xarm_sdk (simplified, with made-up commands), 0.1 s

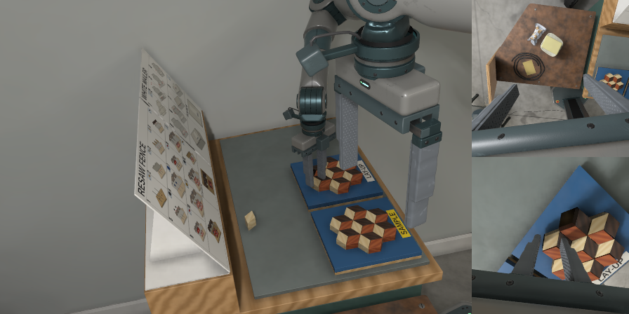R 398 -419 64, 0 0 -100, -96 -27 0, 39. L 646 197 550, 0 0 -100, 0 -100 0, 128. Base. Camera 965 610 955, -26 -79 -56, -91 39 -13
right.set_servo_cartesian([398.1, -419.1, 64.4, 179.9, -0.2, -74.3])
right.set_gripper_position(259)
left.set_servo_cartesian([646.4, 197.3, 549.5, -180.0, 0.1, 0.0])
left.set_gripper_position(850)
base.move(0.0, 0.0, 0.0)

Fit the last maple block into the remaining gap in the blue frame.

right.set_servo_cartesian([402.5, -418.6, 70.2, 179.8, -0.1, -75.3])
left.set_servo_cartesian([646.2, 197.2, 549.6, -180.0, 0.1, 0.0])
